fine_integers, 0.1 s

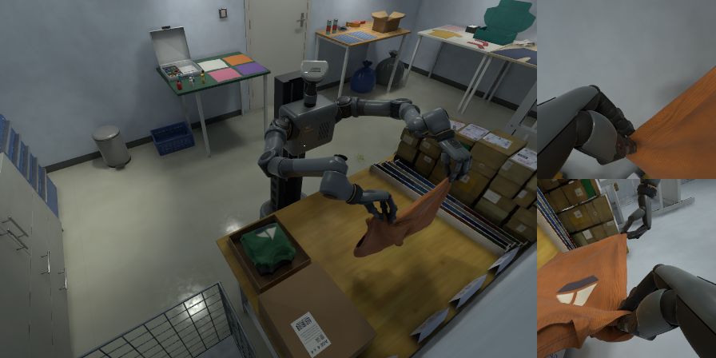R 760 -242 403, 61 21 -77, 13 92 36, 0, tips 15 41 124, 24 52 126, 6 53 125, -13 48 121. L 768 84 431, 34 -6 -94, -93 16 -34, 0, tips 15 -38 124, 24 -52 125, 6 -52 125, -13 -47 121. Base. Camera 1048 -860 1103, -63 38 -68, 52 85 0
75963,-24175,40299,3188,24655,4074,0,1473,4056,12394,2393,5239,12551,560,5331,12470,-1263,4786,12124,76825,8394,43140,-18590,22152,-3869,0,1518,-3795,12389,2389,-5191,12533,560,-5175,12465,-1259,-4734,12085,0,0,0

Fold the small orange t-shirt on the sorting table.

75957,-24175,40303,3186,24657,4063,0,2103,7186,10880,2178,3162,11592,560,4324,11961,-1307,4775,12126,76819,8415,43140,-18592,22152,-3870,0,2081,-6819,11006,2284,-3326,11701,560,-4328,12040,-1222,-4731,12084,0,0,0
